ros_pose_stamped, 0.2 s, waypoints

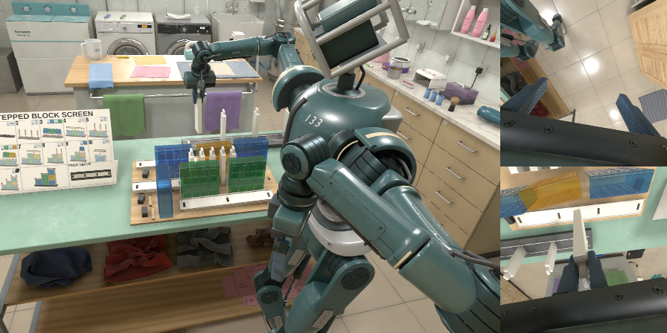R 333 -563 328, 5 -30 -95, 99 17 0, 15. L 240 302 373, 0 -1 -100, 57 82 -1, 110. Base. Camera 444 746 855, -21 -82 -53, -98 21 7
right_pose: {position: {x: 0.3330, y: -0.5633, z: 0.3283}, orientation: {x: 0.635, y: 0.756, z: -0.100, w: 0.119}}
right_gripper: {position: 0.0152}
left_pose: {position: {x: 0.2401, y: 0.3023, z: 0.3728}, orientation: {x: -0.297, y: -0.955, z: 0.003, w: 0.000}}
left_gripper: {position: 0.1100}
base: {forward: 0.0000, left: 0.0000, turn_left: 0.000}

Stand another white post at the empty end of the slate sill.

right_pose: {position: {x: 0.3310, y: -0.5631, z: 0.3293}, orientation: {x: 0.635, y: 0.756, z: -0.099, w: 0.121}}
right_gripper: {position: 0.0002}
left_pose: {position: {x: 0.2383, y: 0.3024, z: 0.3734}, orientation: {x: -0.297, y: -0.955, z: 0.003, w: 0.000}}
base: {forward: 0.0205, left: -0.0016, turn_left: 0.035}
